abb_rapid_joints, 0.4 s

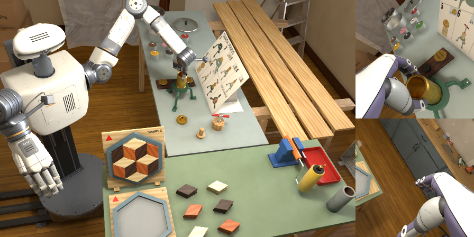R joints 133 42 -87 86 -86 97 -136, 538 -219 1281, 0 0 -100, 100 0 0, 96, tips 15 -12 123, 21 106 124, 4 106 125, -13 107 122, -28 104 102. L joints 15 133 -44 110 100 -86 139, 222 635 988, 0 0 -100, 81 -59 0, 47, tips 15 -14 125, 24 -75 126, 6 -75 125, -10 -40 60, -21 -40 54. Torso joints 616. Base. Camera 1053 -301 2032, -44 50 -75, 68 73 9
T_ROB_R: MoveAbsJ [132.9,42.2,-87.2,85.5,-86.1,97.1,-136.3], vmax, fine, tool0;
T_ROB_R: g_MoveTo 96.0;
T_ROB_R: Set_thumb [14.9,-12.0,123.1];
T_ROB_R: Set_index [21.1,105.6,124.2];
T_ROB_R: Set_middle [3.9,106.3,125.3];
T_ROB_R: Set_ring [-12.5,106.7,121.6];
T_ROB_R: Set_little [-28.1,104.4,102.2];
T_ROB_L: MoveAbsJ [15.0,133.2,-43.6,110.0,99.8,-86.3,139.1], vmax, fine, tool0;
T_ROB_L: g_MoveTo 46.5;
T_ROB_L: Set_thumb [15.1,-13.6,124.6];
T_ROB_L: Set_index [24.3,-74.9,125.7];
T_ROB_L: Set_middle [6.5,-75.4,125.2];
T_ROB_L: Set_ring [-9.8,-40.3,59.7];
T_ROB_L: Set_little [-20.8,-40.0,54.2];
Set_torso [615.6];
Set_base [0.0,0.0,0.0];

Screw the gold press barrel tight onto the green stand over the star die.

T_ROB_R: MoveAbsJ [132.8,42.2,-87.2,85.5,-86.2,97.0,-136.3], vmax, fine, tool0;
T_ROB_L: MoveAbsJ [33.0,141.1,-58.3,124.4,78.0,-59.5,100.8], vmax, fine, tool0;
T_ROB_L: g_MoveTo 31.6;
T_ROB_L: Set_thumb [16.0,-34.6,120.6];
T_ROB_L: Set_index [22.8,-62.7,123.6];
T_ROB_L: Set_middle [6.4,-63.9,122.3];
T_ROB_L: Set_ring [-9.8,-41.3,56.7];
T_ROB_L: Set_little [-20.8,-40.0,52.2];
